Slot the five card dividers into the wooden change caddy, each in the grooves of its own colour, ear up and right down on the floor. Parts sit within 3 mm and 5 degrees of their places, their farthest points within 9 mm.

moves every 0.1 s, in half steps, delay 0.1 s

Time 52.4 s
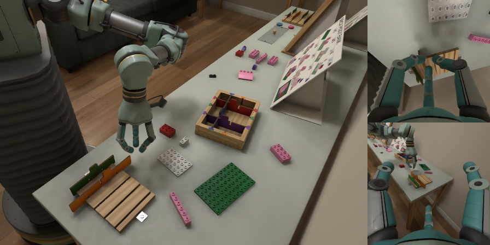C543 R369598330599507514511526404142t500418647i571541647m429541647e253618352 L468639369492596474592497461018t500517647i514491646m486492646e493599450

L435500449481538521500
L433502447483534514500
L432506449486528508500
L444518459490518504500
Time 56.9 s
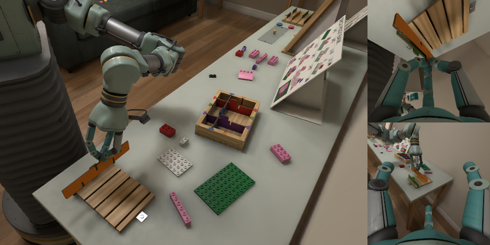C543 R369598330599507514511526404142t500418647i571541647m429541647e253618352 L452630356474591467579500439000t500508646i505495645m495495646e491601438

L547470532513474502500
L560474540521456499500
L564478541527442496500
L563484540527432488500
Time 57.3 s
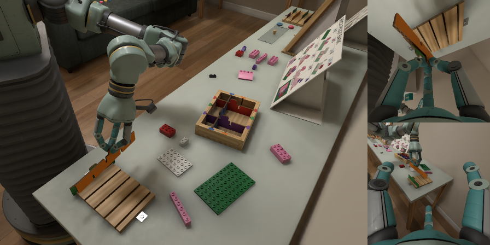C543 R369598330599507514511526404142t500418647i571541647m429541647e253618352 L460626362479593470588505453000t500508646i505495645m495495646e494593442

L561488541523428484500
L558492541516426479500
L560492543509426478500
L561494541501426477500
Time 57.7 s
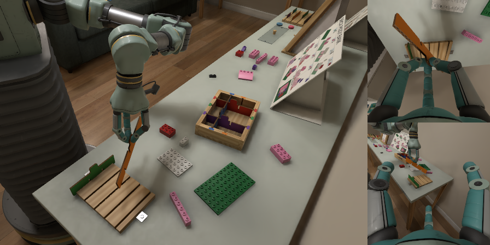C543 R369598330599507514511526404142t500418647i571541647m429541647e253618352 L471624368499598478600499494000t500508646i505495645m495495646e496585445

L563494543492424480500
L565496546486424486500
L565496546483424491500
L568496546482424498500
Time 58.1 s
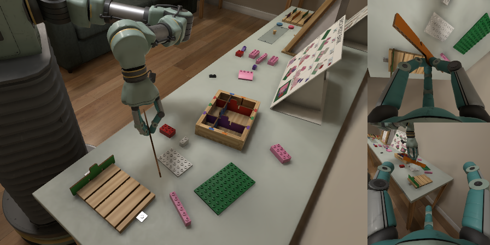C543 R369598330599507514511526404142t500418647i571541647m429541647e253618352 L483624376520596478592490538000t500508646i505495645m495495646e497580454

L570498544482424504500
L571498546481424507500
L571498546481424509500
L570498547481424509500
